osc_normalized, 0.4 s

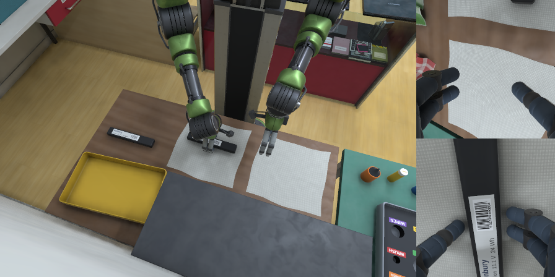R 314 -22 18, 0 0 -100, 100 -5 0, 47, tips 0 -33 146, 12 31 146, -12 31 146. L 323 181 115, 41 0 -91, -91 0 -41, 60, tips 0 39 146, 12 -38 146, -12 -38 146. Base. Camera 763 120 902, -45 -16 -88, -29 96 -2

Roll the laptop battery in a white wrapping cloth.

[0.001, -0.002, 0.079, 0.000, 0.000, 0.000, 0.24, 0.000, 0.000, 0.000, 0.000, 0.000, 0.000, 0.000, 0.000, 0.000, -0.032, -0.011, -0.028, 0.000, 0.046, 0.000, 0.10, 0.000, -0.021, 0.000, 0.000, 0.015, 0.000, 0.000, 0.015, 0.000, 0.000, 0.000, 0.000]
